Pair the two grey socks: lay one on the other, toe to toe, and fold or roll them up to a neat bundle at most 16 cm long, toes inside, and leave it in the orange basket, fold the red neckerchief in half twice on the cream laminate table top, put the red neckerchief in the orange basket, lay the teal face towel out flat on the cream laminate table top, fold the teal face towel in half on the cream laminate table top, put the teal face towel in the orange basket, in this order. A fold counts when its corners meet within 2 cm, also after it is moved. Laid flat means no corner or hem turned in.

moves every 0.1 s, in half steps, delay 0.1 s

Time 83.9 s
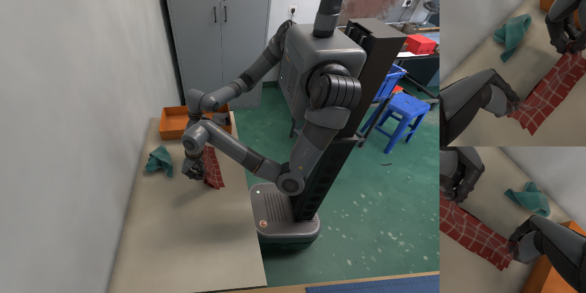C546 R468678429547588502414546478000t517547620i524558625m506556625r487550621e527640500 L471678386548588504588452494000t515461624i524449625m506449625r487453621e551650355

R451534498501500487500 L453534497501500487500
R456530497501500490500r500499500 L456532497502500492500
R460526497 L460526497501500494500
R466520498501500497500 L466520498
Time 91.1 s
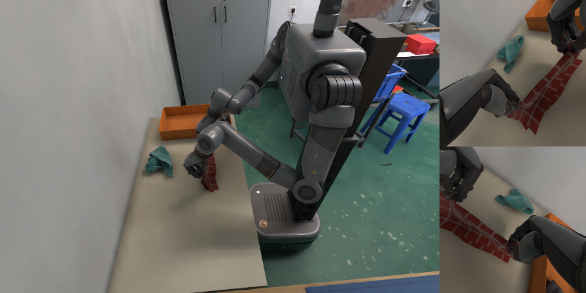C546 R479674428519598494402519497000t517546620i524558625m506555625r487550621e541646506 L473674385520598497595480475000t515461623i524449625m506449625r487453621e565650348

R479508501502494492500 L489508502499492491500
R469510500501492487500 L483512503500490486500
R465512501500490486500 L482516502499490484500
R465514501499490484500 L481514500500490486500
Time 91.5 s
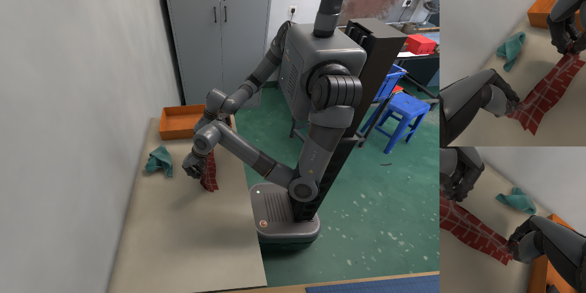C546 R477675428523597496403523494000t517547620i524558625m506555625r487550621e538645505 L472675385525597497594475478000t515461623i524449625m506449625r487453621e561650349

R466512502500490486500 L482514502500490486500
R466512502500490486500 L482516502499490484500
R465514501500490486500 L481516500498490485500
R465516501499490484500 L478516499500490486500
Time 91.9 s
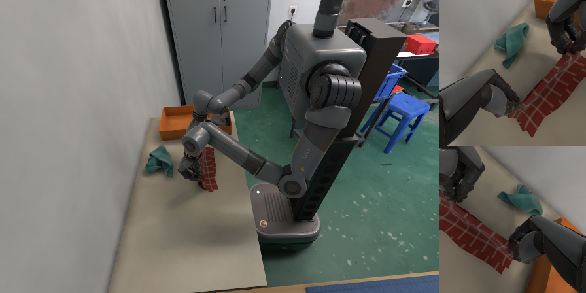C546 R470678429534594498407534487000t517547620i524558625m506555625r487550621e532642502 L468678385536593500592464485000t515461623i524449625m506449625r487453621e553649352

R462518500501492483500 L477520501500490486500
R464520499501494483500 L474522500501492483500
R464522499502496485500 L473522498501494483500
R463524497502496485500 L470524498501496483500
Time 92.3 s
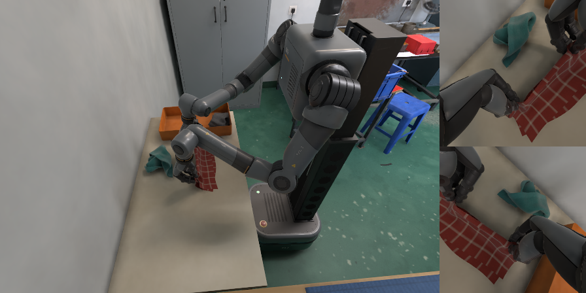C546 R461682429547588501414547481000t517547620i524558625m506555625r487550621e524638496 L463682385549587503587452492000t515461623i524449625m506449625r487453621e545647356

R464526499500496486500 L472526497499498484500
R471524499500498488500 L475524497500498488500
R478520499 L480520498
R488510500 L490510499
